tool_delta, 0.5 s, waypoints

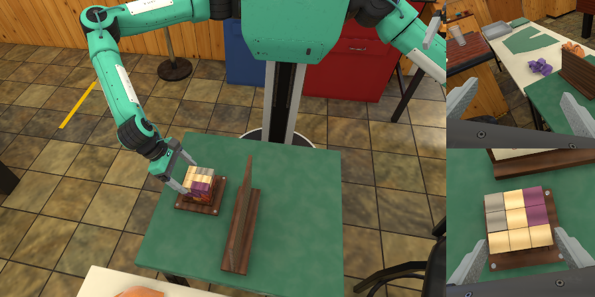R -150 736 486, 53 84 -13, -22 -1 -98, 87. L 457 357 535, -53 34 -78, -69 36 62, 110. Base. Camera 1723, -5 78 62, 100 6 0

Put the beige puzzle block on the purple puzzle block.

R506501438 L500500500
